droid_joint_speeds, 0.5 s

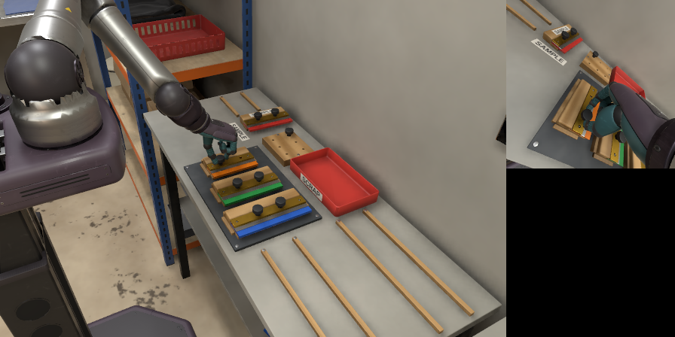R joints -73 77 -49 132 160 44 -97, 408 103 904, 0 0 -100, 100 0 0, 10, tips 10 28 125, 17 61 126, 7 45 70, -10 41 62, -21 41 56. Torso joints 838. Base. Camera 76 -731 1552, 36 71 -61, 89 -46 0

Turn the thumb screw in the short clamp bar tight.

[0.00, 0.00, 0.00, 0.00, 0.00, 0.00, 0.00, 0.81, -0.022, -0.035, 0.007, 0.010, 0.034, 0.008, 0.000, 0.000, 0.000, 0.000, 0.000, 0.000, 0.000, 0.000, 0.000, 0.000, 0.000, 0.000, 0.000]
